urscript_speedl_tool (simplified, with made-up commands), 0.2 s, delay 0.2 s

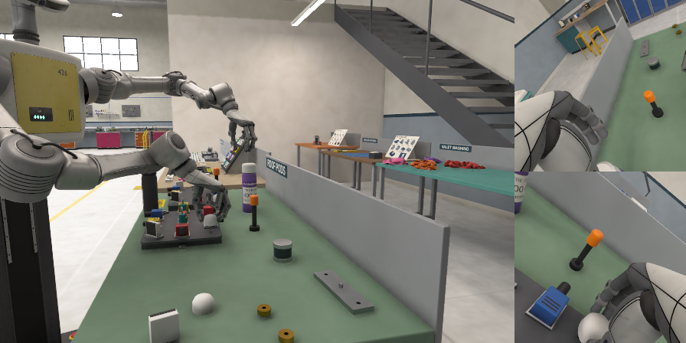R -140 270 931, 0 100 0, 98 0 20, 31, tips 14 26 134, 26 71 136, 6 73 135, -11 46 60. L -62 91 1241, 0 100 0, -81 -1 59, 45, tips 14 -20 134, 26 -81 136, 7 -82 136, -11 -43 71. Base. Camera 349, 0 15 99, 100 1 0

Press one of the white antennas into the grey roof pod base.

right: speedl(in_tool([0.001, -0.001, 0.002, 0.00, 0.00, 0.00]), a=5)
right: rq_move(216)
right: set_thumb([0.000, 0.000, 0.000])
right: set_index([0.000, 0.000, 0.000])
right: set_middle([0.000, 0.000, 0.000])
right: set_ring([0.000, 0.000, 0.000])
left: speedl(in_tool([0.002, 0.000, -0.001, 0.00, 0.00, 0.00]), a=5)
left: rq_move(145)
left: set_thumb([0.000, 0.000, 0.000])
left: set_index([0.000, 0.000, 0.000])
left: set_middle([0.000, 0.000, 0.000])
left: set_ring([0.000, 0.000, 0.000])
set_base([0.000, 0.000, 0.00])
